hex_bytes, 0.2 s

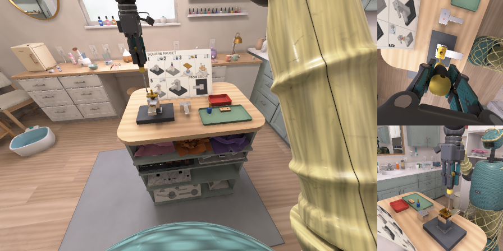R -215 155 631, 0 100 0, 8 0 -100, 31. Base. Camera 463, -1 65 76, 100 2 0

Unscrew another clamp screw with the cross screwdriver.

80E8058608058088B0FFF800800800
